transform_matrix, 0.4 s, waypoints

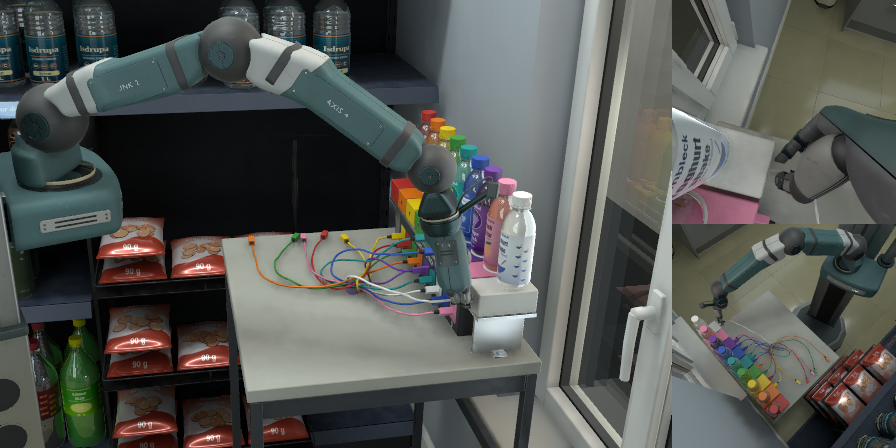R 607 -437 116, 54 33 -78, -44 -68 -59, 0, tips 6 40 121, 15 62 126, 7 45 63. Base. Camera -175 -1384 752, 45 80 -39, 87 -48 1
matrix: 0.719 -0.439 0.539 0.607 -0.660 -0.676 0.328 -0.437 0.220 -0.591 -0.776 0.116; gripper: 0.000; thumb: 0.006 0.040 0.121; index: 0.015 0.062 0.126; middle: 0.007 0.045 0.063
base: 0.000 0.000 0.000

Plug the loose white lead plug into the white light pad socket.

matrix: 0.722 -0.435 0.538 0.589 -0.655 -0.681 0.328 -0.428 0.224 -0.589 -0.777 0.133; gripper: 0.008; thumb: 0.013 0.030 0.124; index: 0.015 0.065 0.126; middle: 0.007 0.043 0.068
base: 0.000 0.000 0.001
